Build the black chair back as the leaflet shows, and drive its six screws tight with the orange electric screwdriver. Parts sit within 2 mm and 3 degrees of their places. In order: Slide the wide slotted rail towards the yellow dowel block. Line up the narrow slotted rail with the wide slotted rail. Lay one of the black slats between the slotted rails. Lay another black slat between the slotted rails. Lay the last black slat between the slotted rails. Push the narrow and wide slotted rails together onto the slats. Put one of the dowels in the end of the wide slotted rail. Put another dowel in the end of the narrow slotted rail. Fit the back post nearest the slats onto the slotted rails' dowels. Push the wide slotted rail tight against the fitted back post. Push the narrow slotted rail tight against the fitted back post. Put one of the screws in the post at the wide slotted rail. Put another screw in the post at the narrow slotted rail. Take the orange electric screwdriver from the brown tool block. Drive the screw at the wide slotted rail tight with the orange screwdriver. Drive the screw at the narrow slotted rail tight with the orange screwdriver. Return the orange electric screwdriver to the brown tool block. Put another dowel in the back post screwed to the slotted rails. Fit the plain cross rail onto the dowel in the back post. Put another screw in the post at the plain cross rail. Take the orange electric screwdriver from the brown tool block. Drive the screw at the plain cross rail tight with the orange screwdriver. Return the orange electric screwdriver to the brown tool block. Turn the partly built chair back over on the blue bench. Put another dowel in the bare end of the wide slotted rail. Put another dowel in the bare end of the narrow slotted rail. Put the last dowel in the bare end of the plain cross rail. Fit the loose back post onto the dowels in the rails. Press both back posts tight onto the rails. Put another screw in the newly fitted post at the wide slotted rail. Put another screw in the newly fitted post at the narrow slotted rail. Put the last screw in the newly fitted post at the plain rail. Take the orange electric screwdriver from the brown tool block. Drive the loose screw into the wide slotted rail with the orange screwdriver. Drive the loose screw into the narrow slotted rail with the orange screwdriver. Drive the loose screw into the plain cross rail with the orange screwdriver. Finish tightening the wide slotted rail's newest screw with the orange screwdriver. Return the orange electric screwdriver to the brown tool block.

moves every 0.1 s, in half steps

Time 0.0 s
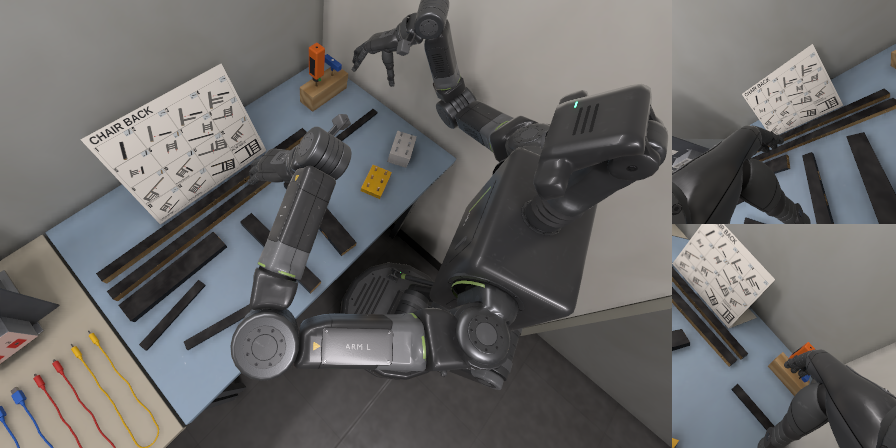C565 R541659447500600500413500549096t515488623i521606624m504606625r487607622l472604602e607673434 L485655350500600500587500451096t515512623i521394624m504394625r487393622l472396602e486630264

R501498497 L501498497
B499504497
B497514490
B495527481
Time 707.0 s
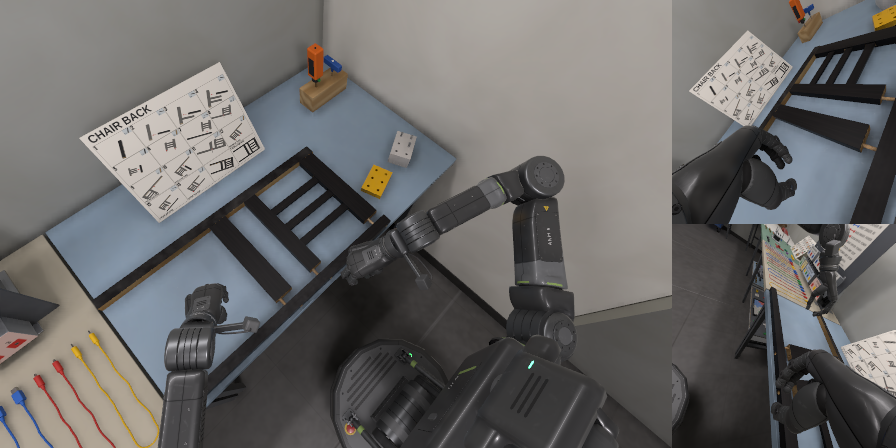C565 R533699310501600500403501474019t515530624i523564625m506564625r490540566l479539560e626647352 L449699290501600500525500403020t515471624i523436625m507436625r490460566l478461560e459658188

B523506463
L497502503 B532508450
B538509440
B544509431
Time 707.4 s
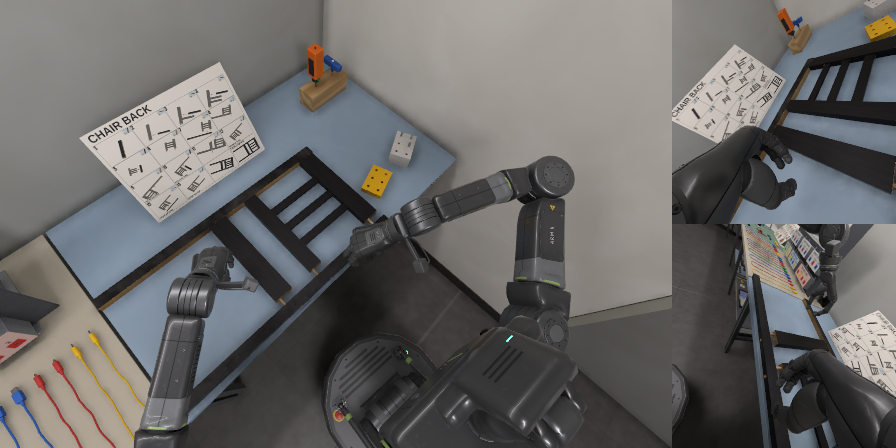C565 R534699324501600500401501487019t515530624i523564625m506564625r490540566l479539560e632647352 L448699315501600500511500401020t515471624i523436625m507436625r490460566l478461560e445658214

R503498501 B547509426
B547510425
B545510428
L503494497501500502500 B542509433
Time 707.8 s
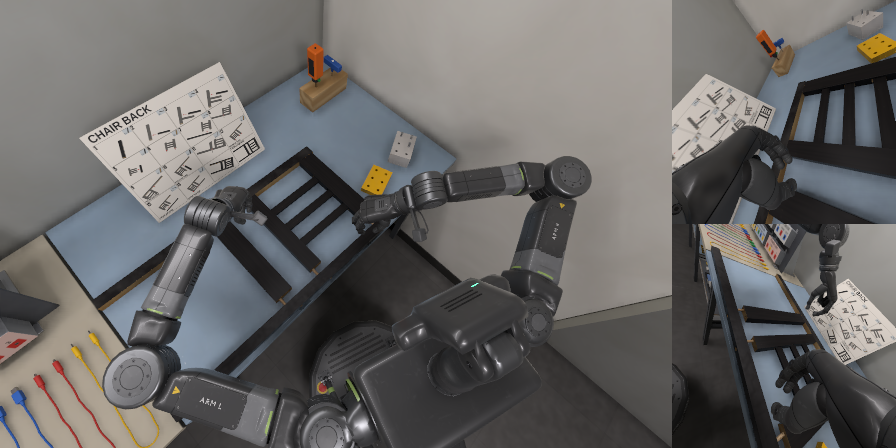C565 R541699346501600499400501509019t515530624i523564625m506564625r490540566l479539560e643647351 L455699356501600500489500401020t515471624i523436625m507436625r490460566l478461560e430658257

B537508441
L505496496 B531507451
B523505464
B513503479
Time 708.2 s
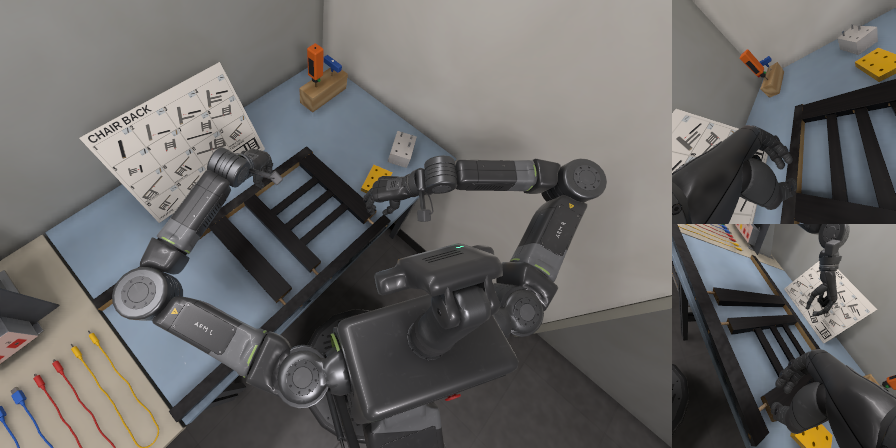C565 R549699359501600499403501524019t515530624i523564625m506564625r490540566l479539560e650647350 L465699383500600500475500403020t515471624i523436625m507436625r490460566l478461560e425658288

hold
hold
hold
hold
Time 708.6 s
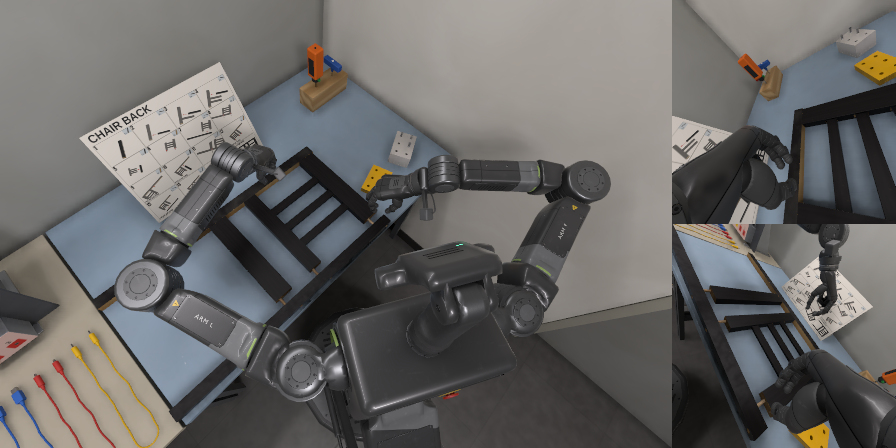C565 R550698359501600500403501525019t515530624i523564625m506564625r490540566l479539560e651646349 L466698384500600500474500404020t515471624i523436625m507436625r490460566l478461560e425658290

hold
hold
hold
hold
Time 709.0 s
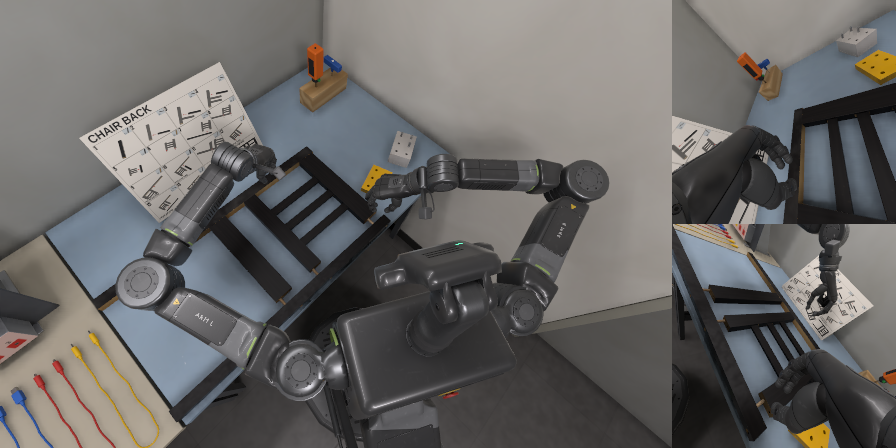C565 R549699360501600499403501525019t515530624i523564625m506564625r490540566l479539560e651647350 L466699384500600500473500404020t515471624i523436625m507436625r490460566l478461560e425658291

R498502490500492500500 L493508509500508500500
R495508483500484500500 L485520523500518500500
R490516474500474500500 L480532536500528500500
R487518468501466502500 L474536543500534500500
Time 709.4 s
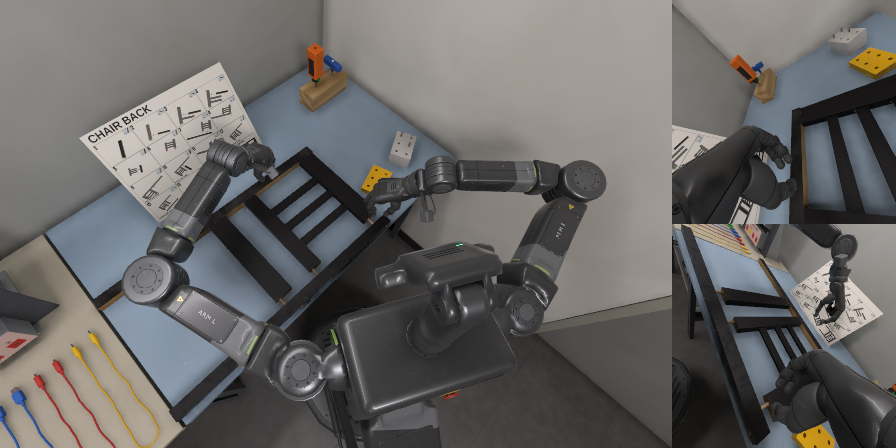C565 R549700358501600499402501518019t515530624i523564625m506564625r490540566l479539560e650648351 L464702388500600500465500406020t515471624i523436625m507436625r490460566l478461560e426661294

R485520463501464502500 L470540544503536501500
R487520462500464500500 L472540543503536501500
R487520462500464500500 L472538543501536502500
R487520462501462502500e478516515 L473534541501534502500
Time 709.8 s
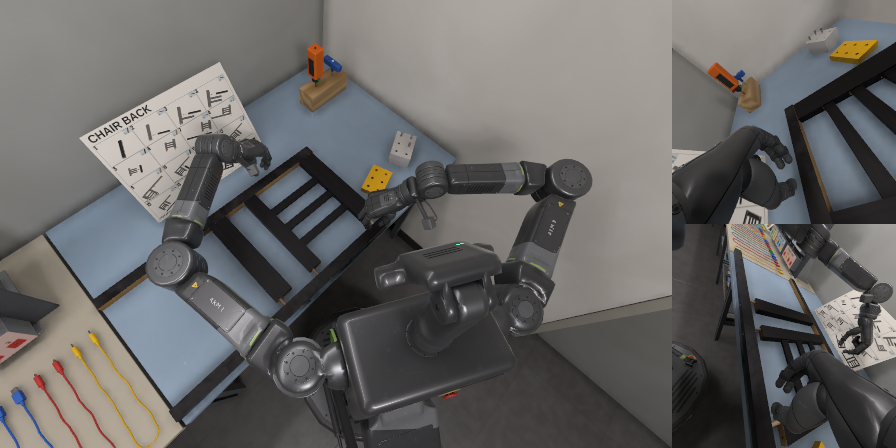C565 R545705350501600500401501488019t515530624i523564625m506564625r490540566l479539560e646652354 L458712399500600500440500420020t515471624i523436625m507436625r490460566l478461560e433667304

R488520464501462502500e472514516 L480528532501526502500
R487520462500464500500 L488518520503516501500
R487518462500464500500 L495506509503508501500
R486520460500462500500
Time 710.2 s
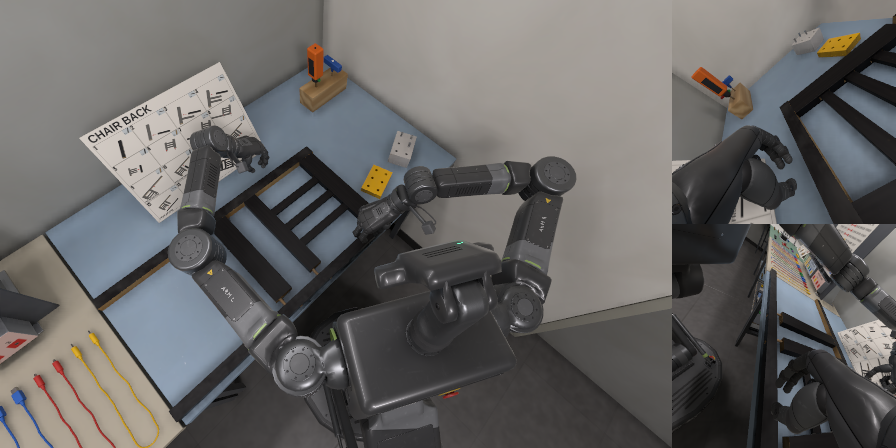C565 R542710342501600500408501462019t515530624i523564625m506564625r490540566l479539560e640655357 L454717404500600500429500429020t515471624i523436625m507436625r490460566l478461560e439670312

R487520462500464500500
R488520464498464501500
R489518466499466503500e467518513
R489518468501468502500
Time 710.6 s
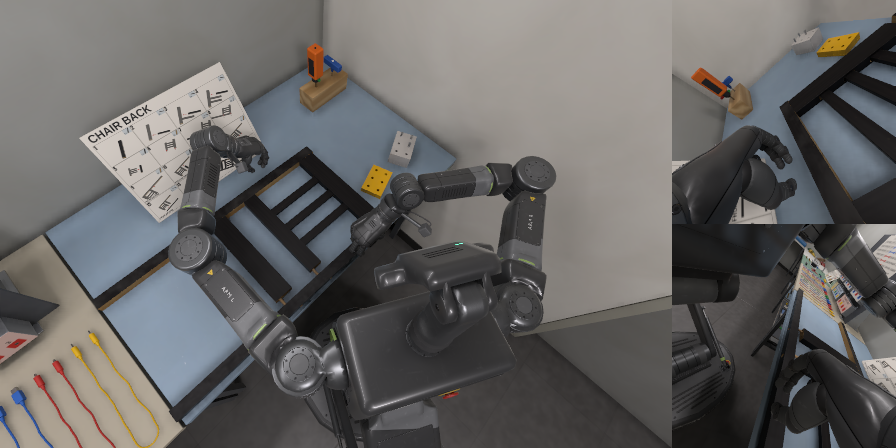C565 R539714335500600500421500438019t515530624i523564625m506564625r490540566l479539560e633660361 L454717404500600500429500430020t515471624i523436625m507436625r490460566l478461560e439670312

R493512477500478500500
R497506486500488500500
R500500494500494500500
hold
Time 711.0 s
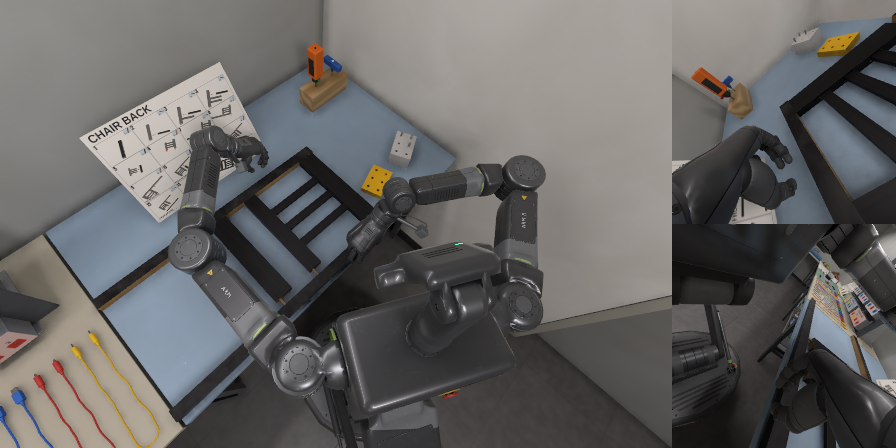C565 R538716332500600500429500430019t515530624i523564625m506564625r490540566l479539560e629661362 L454716404500600500429500430020t515471624i523436625m507436625r490460566l478461560e439670312

R501498497500500500500
hold
hold
R502516499 L501520497
R504532499 L503542497
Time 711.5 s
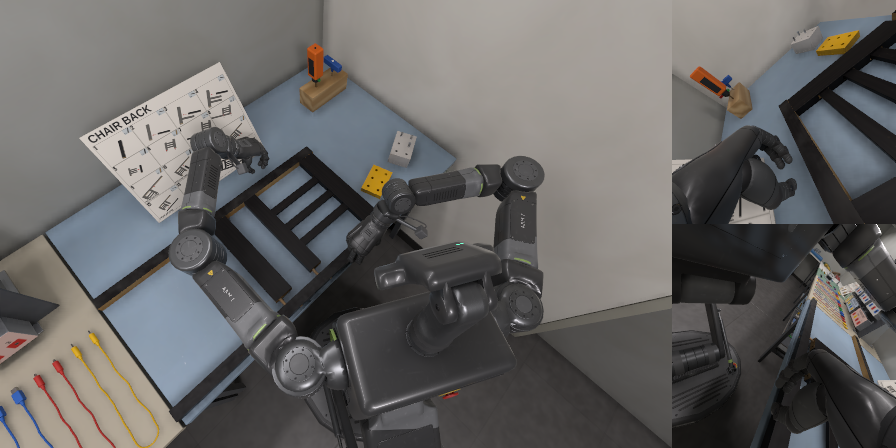C565 R538719331500600500429500430019t515530624i523564625m506564625r490540566l479539560e629662362 L454719404500600500429500430020t515471624i523436625m507436625r490460566l478461560e439671311

R504538499 L503550497
R502532499 L503538497
R501528497502500499500 L505524491500500500500
R499524498e494506502 L509512486
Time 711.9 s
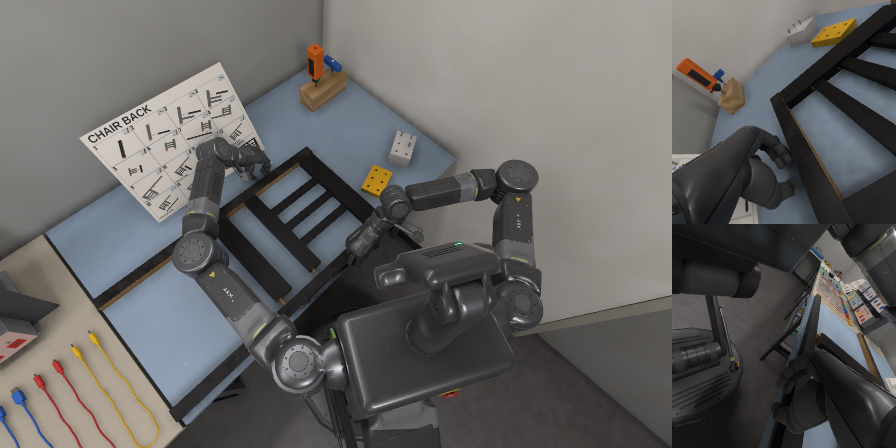C565 R538726331501600500429501430019t515530624i523564625m506564625r490540566l479539560e628666362 L455727403500600500429500430020t515471624i523436625m507436625r490460566l478461560e440675311

R497516503 L511504485e489496489
R496508506501498502500 L513498484
R496504506 L516498481i501500500
R496500506 L520500479
